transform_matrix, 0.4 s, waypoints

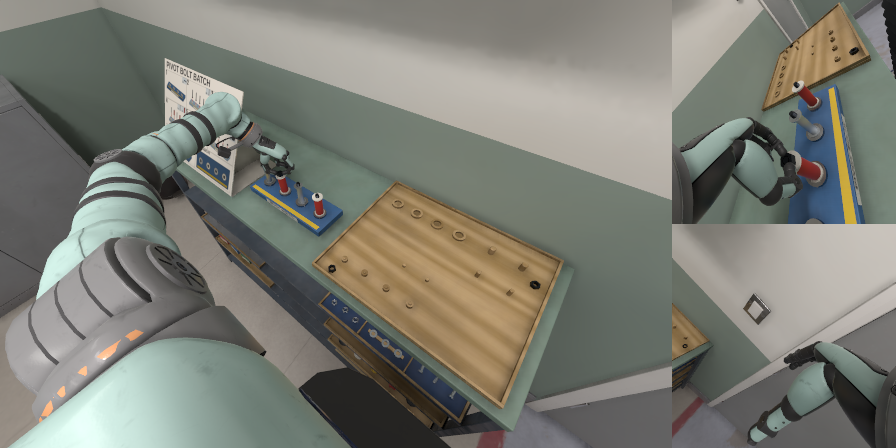R 406 -351 507, 0 0 -100, 100 0 0, 81, tips 13 -10 103, 18 89 104, 3 90 105. L 430 567 90, 1 0 -100, -61 79 0, 6, tips 16 -25 90, 15 -51 92, 6 -37 53. Base. Head 40 47. Camera 99 52 582, 45 44 -77, 64 -76 -6
right matrix: 0.001 1.000 -0.003 0.406 1.000 -0.001 0.001 -0.351 0.001 -0.003 -1.000 0.507; gripper: 0.081; thumb: 0.013 -0.010 0.103; index: 0.018 0.089 0.104; middle: 0.003 0.090 0.105
left matrix: -0.791 -0.612 0.006 0.430 -0.612 0.791 0.004 0.567 -0.007 0.000 -1.000 0.090; gripper: 0.006; thumb: 0.016 -0.025 0.090; index: 0.015 -0.051 0.092; middle: 0.006 -0.037 0.053
base: 0.000 0.000 0.000
head: 0.701 0.819

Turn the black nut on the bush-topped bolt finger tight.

right matrix: 0.001 1.000 -0.003 0.406 1.000 -0.001 0.000 -0.350 0.000 -0.003 -1.000 0.507
left matrix: -0.790 -0.613 0.003 0.430 -0.613 0.790 0.005 0.567 -0.006 0.002 -1.000 0.090; gripper: 0.007; thumb: 0.016 -0.024 0.090; index: 0.015 -0.052 0.092
